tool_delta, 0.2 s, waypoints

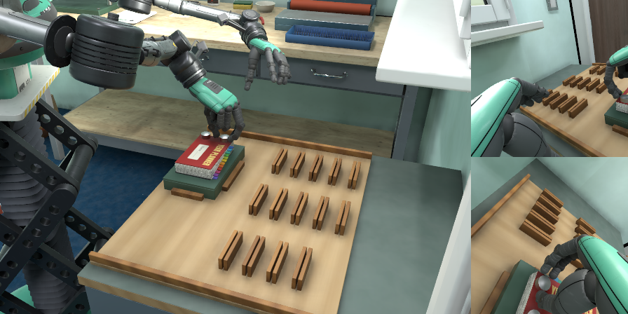R -29 494 924, 3 100 -2, 92 -3 -39, 23, tips 15 28 124, 24 66 125, 6 67 125, -9 39 61, -22 41 54. L 64 443 1108, -11 78 -62, -59 45 67, 96, tips 15 12 123, 21 -106 124, 4 -106 125, -13 -107 122, -28 -104 102. Base. Camera 580, 0 52 86, 100 0 0

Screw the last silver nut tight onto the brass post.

R499499500500502449501t500499500i500501500m500499500r500500501l501498504 L500500500
